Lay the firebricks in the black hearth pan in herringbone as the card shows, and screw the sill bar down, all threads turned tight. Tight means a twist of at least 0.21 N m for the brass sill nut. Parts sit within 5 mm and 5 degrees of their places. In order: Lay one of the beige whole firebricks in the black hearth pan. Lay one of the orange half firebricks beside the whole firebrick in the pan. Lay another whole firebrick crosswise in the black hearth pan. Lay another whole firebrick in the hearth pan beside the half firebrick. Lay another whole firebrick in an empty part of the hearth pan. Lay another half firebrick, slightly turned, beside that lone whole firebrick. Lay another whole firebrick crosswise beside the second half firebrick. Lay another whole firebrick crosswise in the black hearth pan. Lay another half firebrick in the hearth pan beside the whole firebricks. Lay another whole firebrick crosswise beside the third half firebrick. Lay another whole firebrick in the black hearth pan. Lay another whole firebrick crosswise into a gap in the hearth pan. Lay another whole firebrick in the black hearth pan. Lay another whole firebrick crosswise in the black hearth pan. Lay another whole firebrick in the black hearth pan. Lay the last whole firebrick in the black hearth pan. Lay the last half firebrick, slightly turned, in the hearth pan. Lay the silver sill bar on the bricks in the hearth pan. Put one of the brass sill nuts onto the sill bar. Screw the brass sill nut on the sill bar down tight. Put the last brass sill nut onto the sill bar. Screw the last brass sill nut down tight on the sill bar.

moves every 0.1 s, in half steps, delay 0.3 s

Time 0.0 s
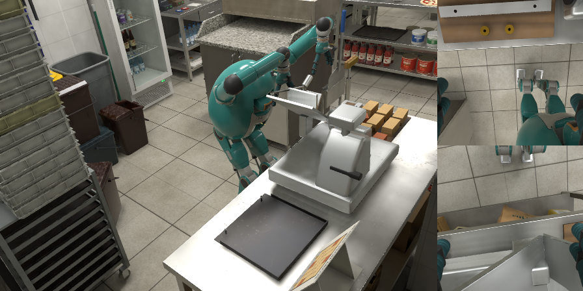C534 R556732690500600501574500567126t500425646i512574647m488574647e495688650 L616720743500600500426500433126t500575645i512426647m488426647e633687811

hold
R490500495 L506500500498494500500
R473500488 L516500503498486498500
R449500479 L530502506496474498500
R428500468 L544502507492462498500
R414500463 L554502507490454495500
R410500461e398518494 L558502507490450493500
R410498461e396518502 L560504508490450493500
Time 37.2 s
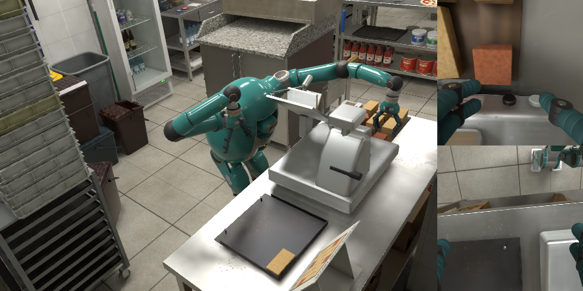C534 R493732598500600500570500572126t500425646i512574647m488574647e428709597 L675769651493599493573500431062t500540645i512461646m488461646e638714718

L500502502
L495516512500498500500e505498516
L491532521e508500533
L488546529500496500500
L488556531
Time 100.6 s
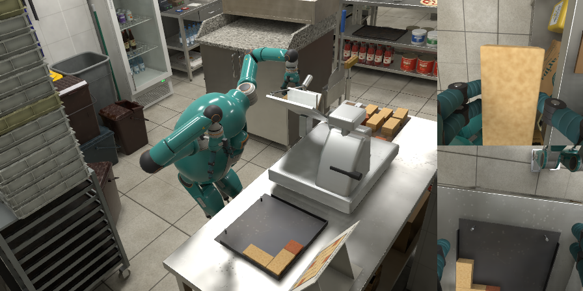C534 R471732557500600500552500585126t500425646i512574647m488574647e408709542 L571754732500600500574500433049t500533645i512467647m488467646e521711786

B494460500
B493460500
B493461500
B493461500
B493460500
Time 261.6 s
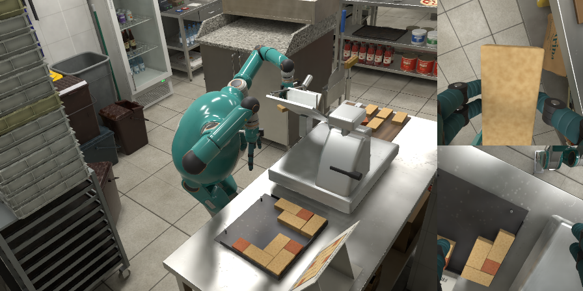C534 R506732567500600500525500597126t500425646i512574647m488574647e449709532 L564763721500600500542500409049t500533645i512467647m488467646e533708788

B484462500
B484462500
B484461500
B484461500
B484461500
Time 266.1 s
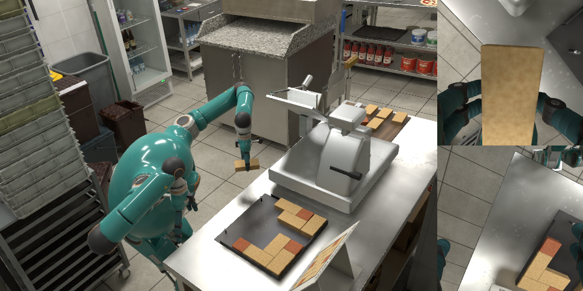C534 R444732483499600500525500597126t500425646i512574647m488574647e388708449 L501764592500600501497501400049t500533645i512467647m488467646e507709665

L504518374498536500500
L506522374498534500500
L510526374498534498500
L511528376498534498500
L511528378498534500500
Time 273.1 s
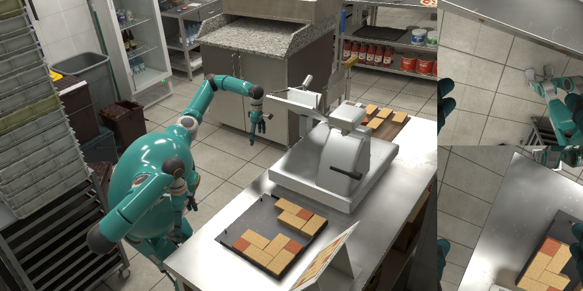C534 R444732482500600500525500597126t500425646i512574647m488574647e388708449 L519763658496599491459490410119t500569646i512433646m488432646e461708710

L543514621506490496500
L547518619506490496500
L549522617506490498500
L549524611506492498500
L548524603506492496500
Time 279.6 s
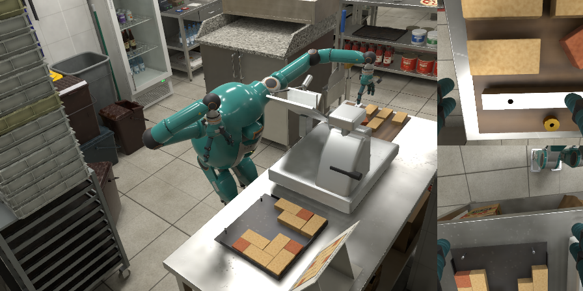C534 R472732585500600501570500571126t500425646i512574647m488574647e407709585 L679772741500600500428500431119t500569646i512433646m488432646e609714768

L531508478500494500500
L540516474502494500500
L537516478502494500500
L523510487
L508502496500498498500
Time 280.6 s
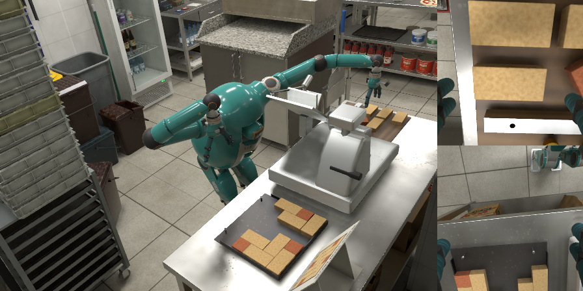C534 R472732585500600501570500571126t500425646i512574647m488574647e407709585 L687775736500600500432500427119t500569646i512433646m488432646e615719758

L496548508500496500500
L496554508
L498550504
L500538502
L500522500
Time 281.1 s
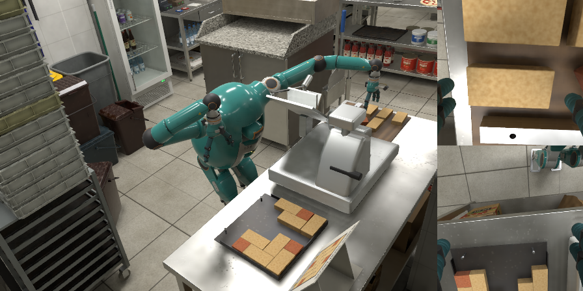C534 R472732585500600501570500571126t500425646i512574647m488574647e407709585 L686785737500600500433500426119t500569646i512433646m488432646e615721760

L498510500t500495500i500505500m500505500
L500504498m500506500
L500504500t500498500i500501500m500501500
L500502500t500493501i500505501m500505501
L500500500t500485502i500511502m500511502
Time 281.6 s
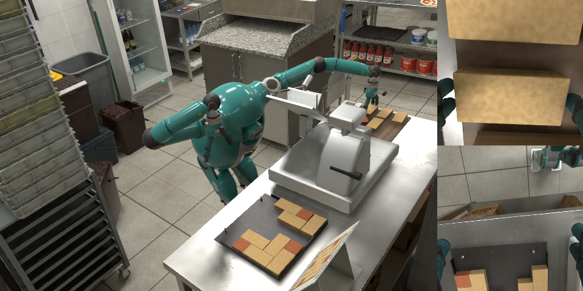C534 R472732585500600501570500571126t500425646i512574647m488574647e407709585 L686791737500600500433500426112t500565646i512436647m488436647e615723760

Lt500483502i500514502m500514502
Lt500475501i500519502m500519502
L500498500t500471501i500522502m500522502
L500486500t500470500i500524501m500524501
L500468500t500470500
L496450500
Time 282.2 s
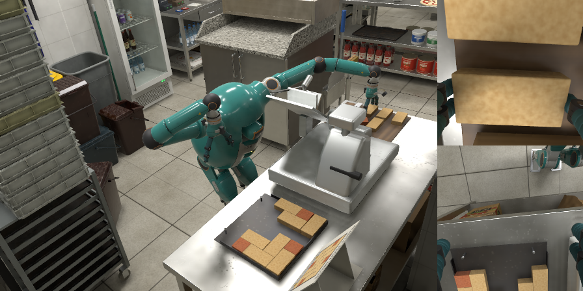C534 R472732585500600501570500571126t500425646i512574647m488574647e407709585 L686791737500600500433500426106t500561646i512439647m488439647e615723760

L488438503500504500500
L467444508500516500500
L447456511500526500500
L449470511500524500500
L463480508500516502500
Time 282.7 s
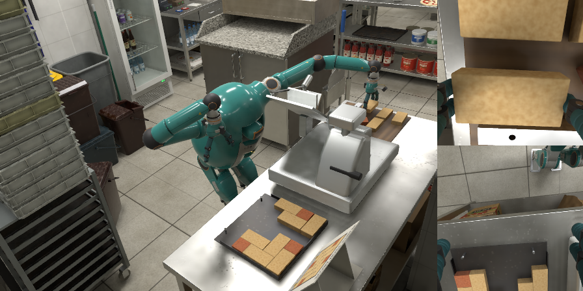C534 R472732585500600501570500571126t500425646i512574647m488574647e407709585 L684780738501600500431500428105t500561646i512439647m488439647e612718764

L482490503
hold
L500498500
hold
hold
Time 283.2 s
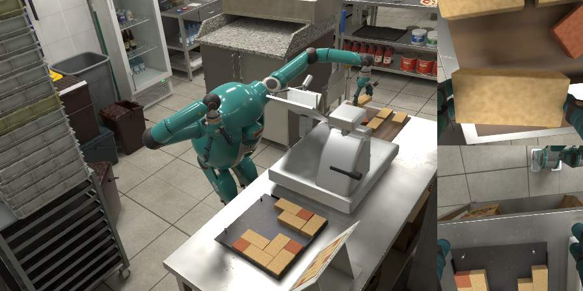C534 R472732585500600501570500571126t500425646i512574647m488574647e407709585 L674774740500600500421500439105t500561646i512439647m488439647e606712771

B500499501
B499496502
B498493503
B497490504
B497488506
B496485507
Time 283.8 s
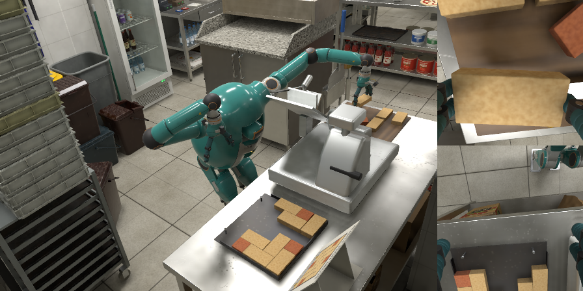C534 R472732585500600500570500571126t500425646i512574647m488574647e406709584 L673775740500600500421500438105t500561646i512439647m488439647e604712770

B496482508
B495480510
B494478511
B494475512
B494473512
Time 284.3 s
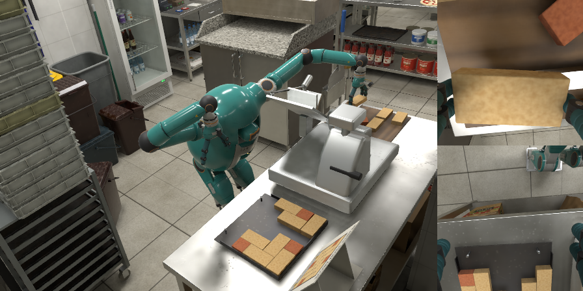C534 R468732580500600500568500573126t500425646i512574647m488574647e402709577 L665774740500600500423500436105t500561646i512439647m488439647e595712769

B493471513
B492470515
B492468516
B492466516
B491465516
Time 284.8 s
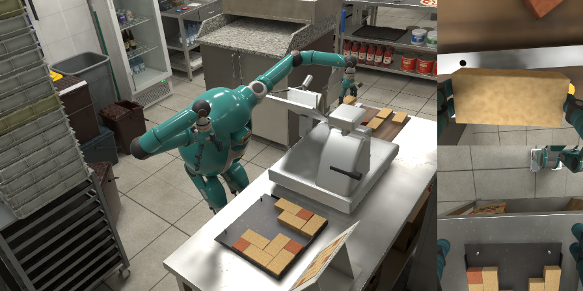C534 R461732571500600501565500576126t500425646i512574647m488574647e395709564 L650774741500600500426500433105t500561646i512439647m488439647e578712766

B491464517
B491462518
B491462519
B491461519
B490461518
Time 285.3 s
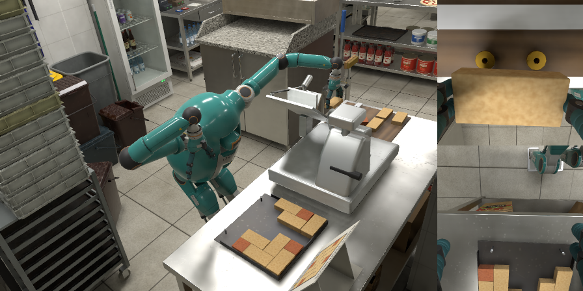C534 R452732559500600500559500580126t500425646i512574647m488574647e386709548 L630774741500600500430500428105t500561646i512439647m488439647e556712761

B490461518
B490461519
B491461519
B491461518
B491462518
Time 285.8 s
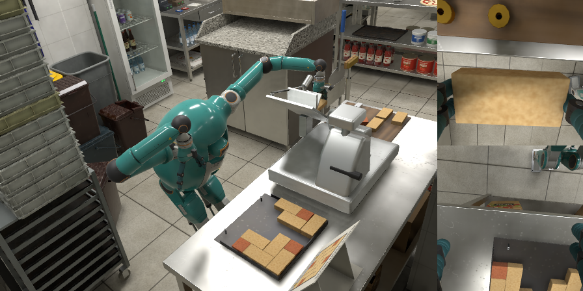C534 R443732545500600500554500584126t500425646i512574647m488574647e379709529 L607774739500600500436500423105t500561646i512439647m488439647e532712753

B491463518
B491464517
B491465517
B491466516
B492467515
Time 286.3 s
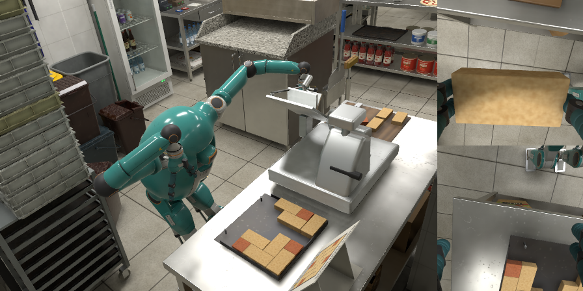C534 R436732530500600500547500588126t500425646i512574647m488574647e372709510 L586774735500600500441500419105t500561646i512439647m488439647e510712745

B493469514
B493472514
B493474513
B494476512
B495478510
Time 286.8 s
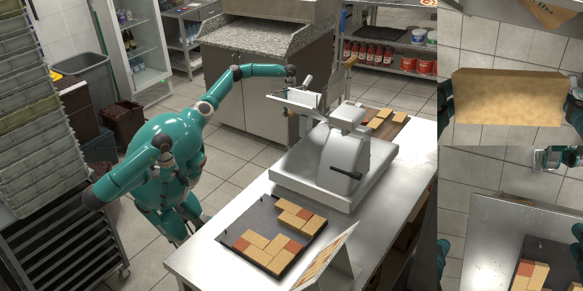C534 R430732517500600500542500591126t500425646i512574647m488574647e368709494 L568774731500600500446500416105t500561646i512439647m488439647e492712736

B495480509
B495482508
B496485508
B497488506
B498491504
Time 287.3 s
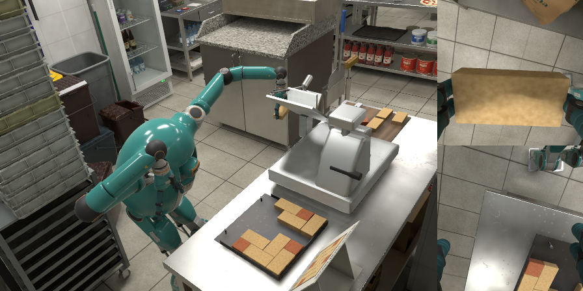C534 R427732508500600500538500592126t500425646i512574647m488574647e366709483 L556774727500600500450500413105t500561646i512439647m488439647e480712730

B498493503
hold
hold
hold
hold
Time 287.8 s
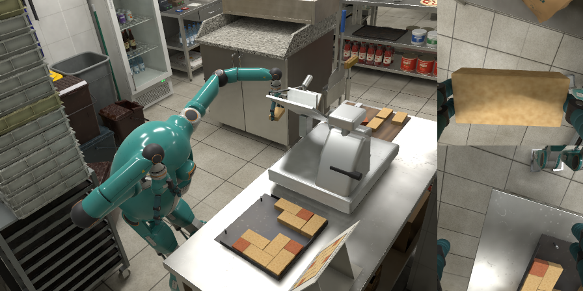C534 R425732504500600500537500593126t500425646i512574647m488574647e365709478 L550774726500600500451500413105t500561646i512439647m488439647e475712727

hold
hold
hold
hold
L487498479500502500500
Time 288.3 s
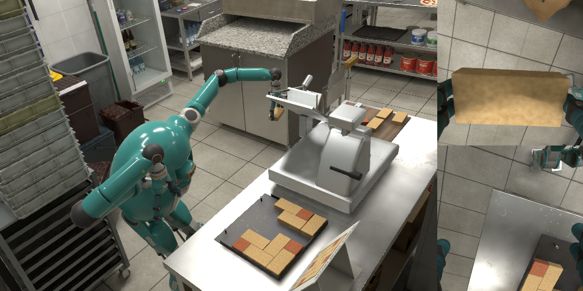C534 R425732504500600500537500593126t500425646i512574647m488574647e365709478 L550774726500600500451500413105t500561646i512439647m488439647e475712727

L473498456
L458496429500504500500
L446496405500506500500
L440498390500506500500
L441500386500506500500
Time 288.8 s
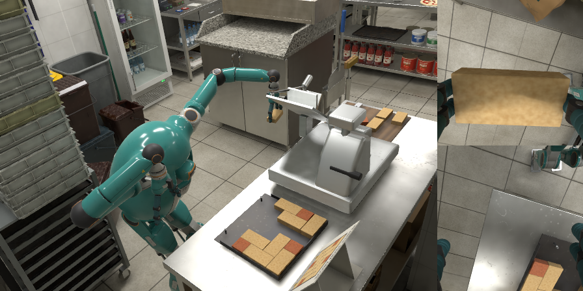C534 R425732504500600500537500593126t500425646i512574647m488574647e365709478 L545774717500600500450500414105t500561646i512439647m488439647e471710729

L443500382498506500500
L447498381498504500500
L449498379500504502500
L451498379500504502500
L455498379498504500500
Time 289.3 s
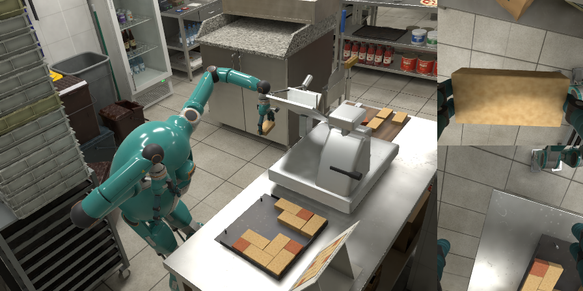C534 R425732504500600500537500593126t500425646i512574647m488574647e365709478 L529774685501600500445501416105t500561646i512439647m488439647e469707729

L455498377498506500500e572534462
L455498375e585536445
L459498375500504502500e592538429
L461500375500504502500e591538413
L461498375498504500500e586534397
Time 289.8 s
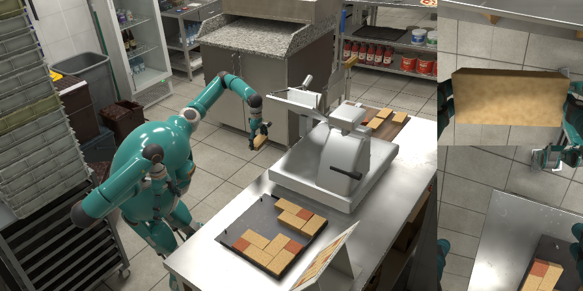C534 R425732504500600500537500593126t500425646i512574647m488574647e365709478 L516774651501600500442501419105t500561646i512439647m488439647e487716720

L462498373498504500500e577526388
L464498374500504500500e568520376
L466498374500504500500e554516369
L466500374500504502500e540512366
L468496374498504500500
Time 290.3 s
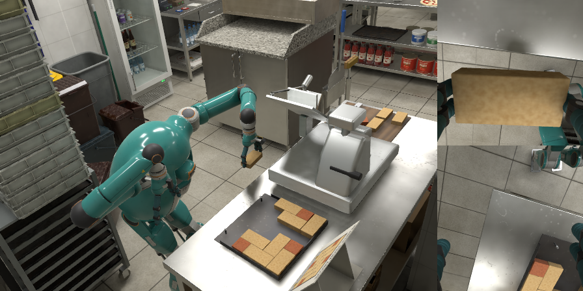C534 R425732504500600500537500593126t500425646i512574647m488574647e365708478 L505774617501600500438501421105t500561646i512439647m488439647e510724690

L470498374498504500500
L470496374498504500500
L472498374498504500500
L472498372498504500500
L474498372498504500500
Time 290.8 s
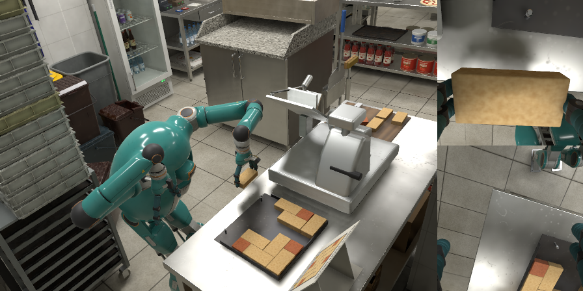C534 R425732504500600500537500593126t500425646i512574647m488574647e365709478 L496774581500600501436500423105t500561646i512439647m488439647e515726653

L474498372498504500500
L476498372498504500500
L477498376
L481496385498504500500
L485498409
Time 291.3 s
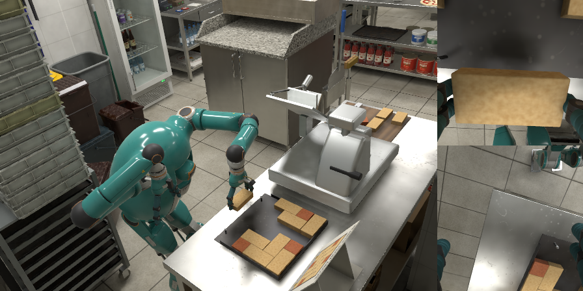C534 R425732504500600500537500593126t500425646i512574647m488574647e365709478 L489774546500600501433500426105t500561646i512439647m488439647e504725618

L490498437
L498498470
hold
L504498500
hold
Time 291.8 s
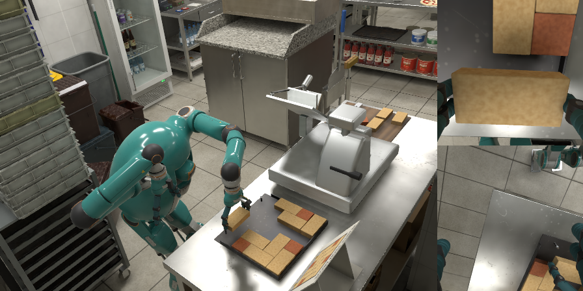C534 R425732504500600500537500593126t500425646i512574647m488574647e365709478 L485774525500600501432500427105t500561646i512439647m488439647e487723599

L500500500
L500514500
L502530500
L502540498
L500542498
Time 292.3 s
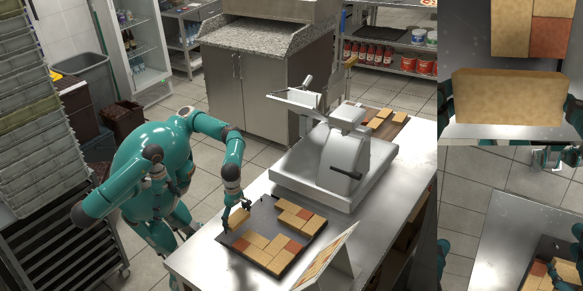C534 R425732504500600500537500593126t500425646i512574647m488574647e365709478 L485775524500600500432500427105t500561646i512439647m488439647e488724599

L500544498
L502542498
L504534498
L506524496t500477501i500518502m500518502
L504512496t500492501i500506501m500506501
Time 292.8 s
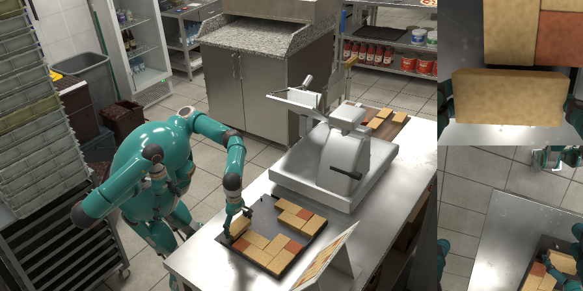C534 R425732504500600500537500593126t500425646i512574647m488574647e365709478 L485787524500600500432500427105t500561646i512439647m488439647e488731599

L500504498t500501500i500499500m500499500
Lt500502500i500498500m500498500
L500498500t500503500i500497500m500497500
hold
Li500499500m500499500
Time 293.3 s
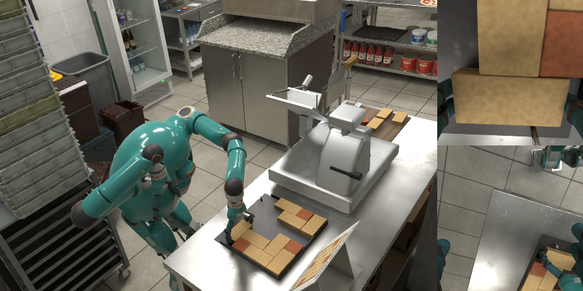C534 R425732504500600500537500593126t500425646i512574647m488574647e365709478 L486791523500600500432500427109t500563646i512437647m488437647e487733598

Lt500501500
L500498500498500500500
L502492502492500506500
L502486502485500513500
L500484498485500515500
L492488492489500511500
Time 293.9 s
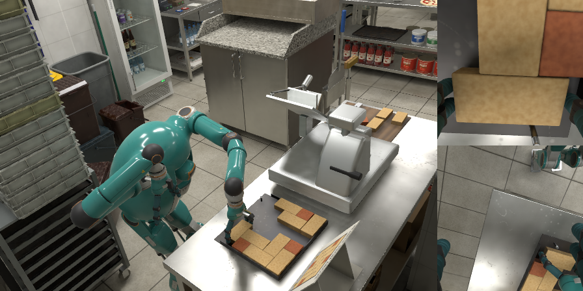C534 R425732504500600500537500593126t500425646i512574647m488574647e365709478 L486790523499600498432498427114t500566646i512435647m488435647e489732600

L483496485
L479498479
L481498481
L487500485
L492500492
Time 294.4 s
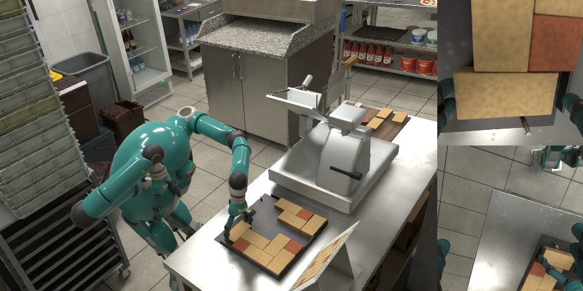C534 R425732504500600500537500593126t500425646i512574647m488574647e365709478 L484788521490599489432485428114t500566646i512435647m488435647e491733601

hold
Li500502500
hold
L500496500t500501499
L502480504
L505462512i500503501
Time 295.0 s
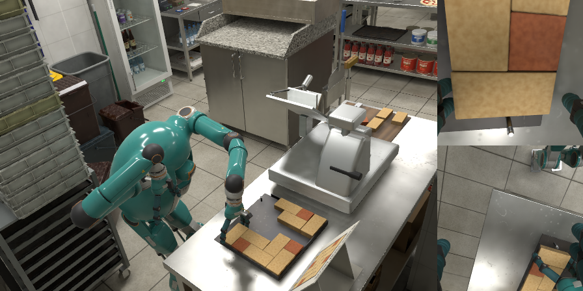C534 R425732504500600500537500593126t500425646i512574647m488574647e365709478 L481788518490599489432486428116t500566646i512433646m488433646e489733599

L512456539
L518458569500498500500t500502500i500498500m500498500
L522466598502494500500
L523474616504494498500
L525480622504494498500
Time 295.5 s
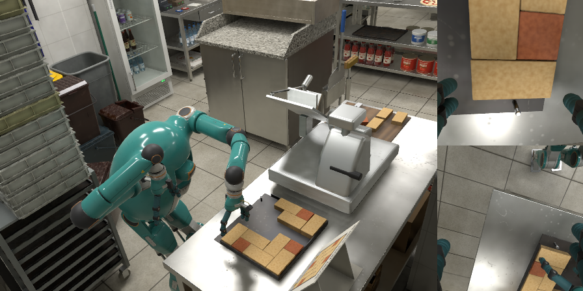C534 R425732504500600501537500593126t500425646i512574647m488574647e365709478 L484778527491599489433485427115t500567645i512435647m488435647e497729607

L525480622502492500500i500499500
L525482622504492500500
L527484622504494500500
L527484622504494500500
L527486624504494500500
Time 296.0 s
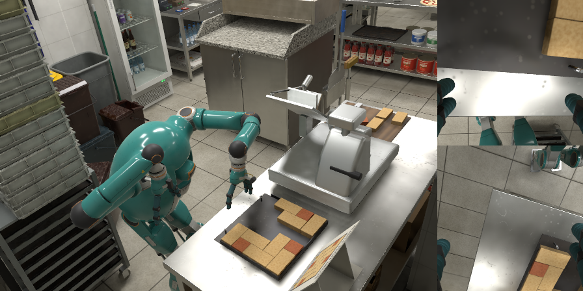C534 R425732504500600501537500593126t500425646i512574647m488574647e365709478 L490772559493599489438488423119t500569645i512433646m488433647e512727637

L529486624504494498500
L529488622504494498500
L531490622504494500500
L531492622504494500500
L531492622504494500500e459482622
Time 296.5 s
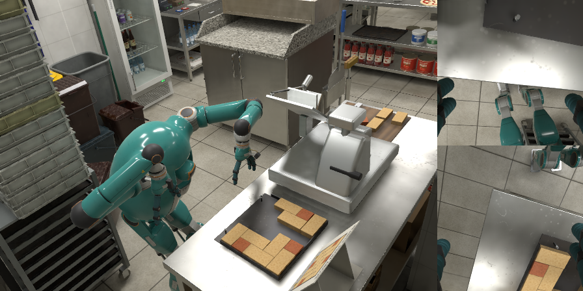C534 R425732504500600501537500593126t500425646i512574647m488574647e365709478 L498768593495599491442490419120t500569645i512432646m488433647e515726670

L533492620504494500500e447478619
L533494620504492498500e435476614
L533498620504492498500e423472610
L533498620504494500500
L535498620502494500500
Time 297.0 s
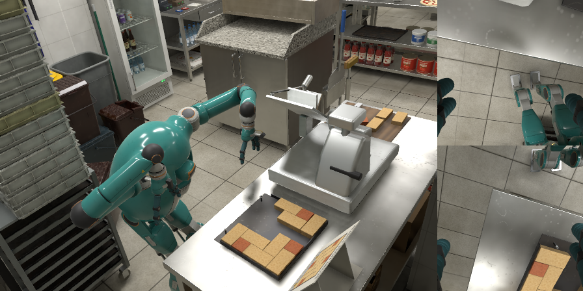C534 R425732504500600501537500593126t500425646i512574647m488574647e365708478 L507766627497600493448493415120t500569645i512432646m488433647e502721704

L535500618502494498500
L535502618504494498500
L537504618504494498500
L539504619504492498500
L539506619502492498500
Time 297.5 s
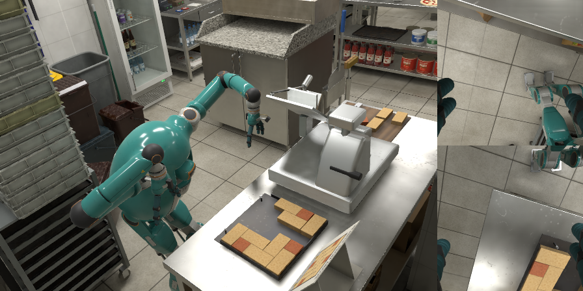C534 R425732504500600501537500593126t500425646i512574647m488574647e365708478 L516766660498600495453495412120t500569645i512432646m488433647e477711726

L539508619502494498500e453482513
L539510617504494498500
L541510615504494498500
L539512613504494498500
L536512606504494498500
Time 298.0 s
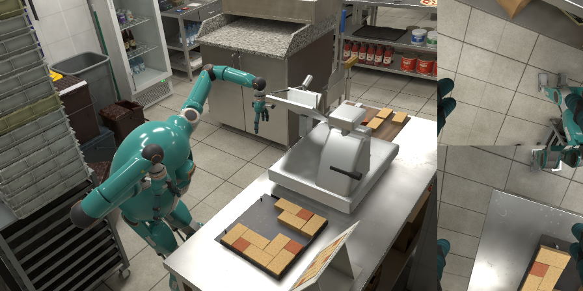C534 R425732504500600501537500593126t500425646i512574647m488574647e365709478 L527768693499600497459497409120t500569645i512432646m488433647e463704730

L529508582
L521506553502496498500
L508504527
hold
hold
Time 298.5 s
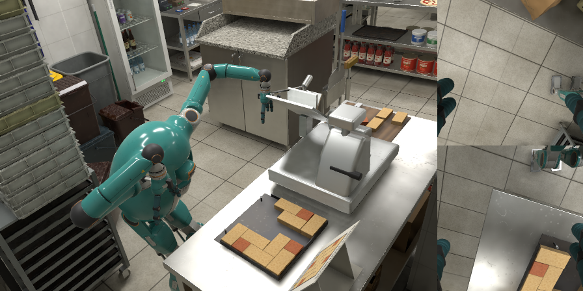C534 R425732504500600500537500593126t500425646i512574647m488574647e365709478 L536771718500600499463499407120t500569645i512432646m488433647e463704730

hold
hold
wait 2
B500502499
B501504498
B501506497
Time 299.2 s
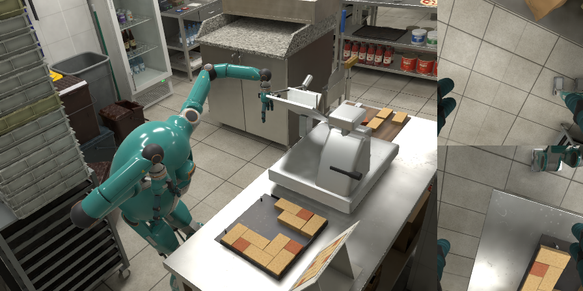C534 R425732504500600500537500593126t500425646i512574647m488574647e365709478 L536771719500600500464500407120t500569645i512432646m488433647e463704730

B501508496
B502511495
B502513494
B502514493
B502516492
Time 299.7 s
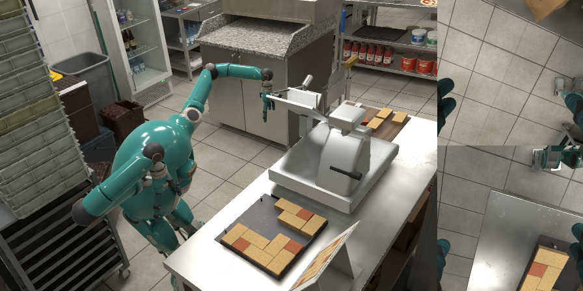C534 R426732507500600501538500593126t500425646i512574647m488574647e365709482 L539771720500600500462500407120t500569645i512432646m488433647e466704733

B503518492
B503520491
B504522490
B504523488
B504525488
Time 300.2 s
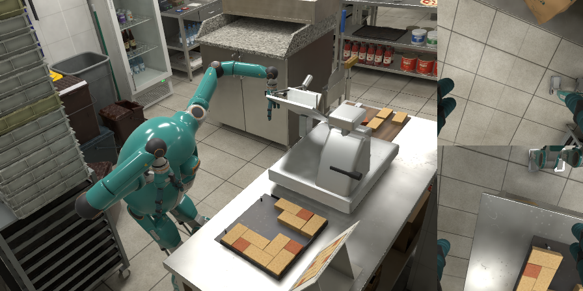C534 R427732514500600501541500591126t500425646i512574647m488574647e366709491 L547771724500600500460500409120t500569645i512432646m488433647e474704739

B504527487
B505528487
B505529486
B505531485
B505533484
